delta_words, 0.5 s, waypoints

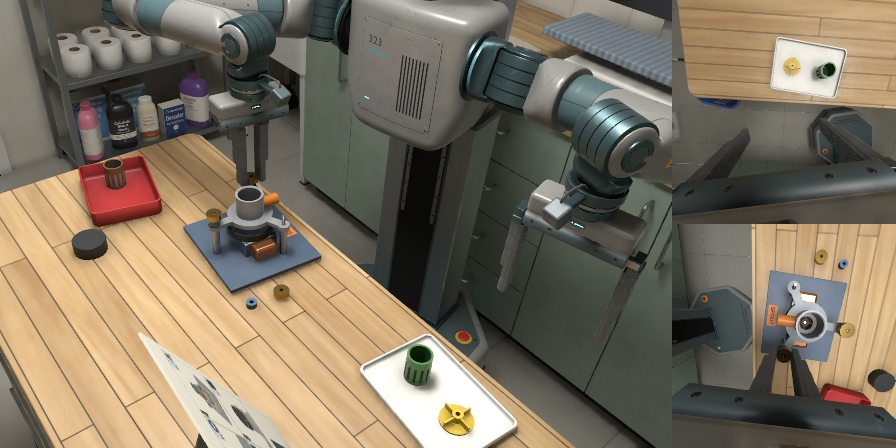R -118 669 986, 0 100 0, -83 0 -56, 25. L 324 610 622, 0 100 0, -78 -1 63, 128. Camera 777, 3 62 79, 100 -5 0

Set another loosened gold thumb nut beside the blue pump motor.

R left 18 down 4 away 41 cw 33 close 25 L right 0
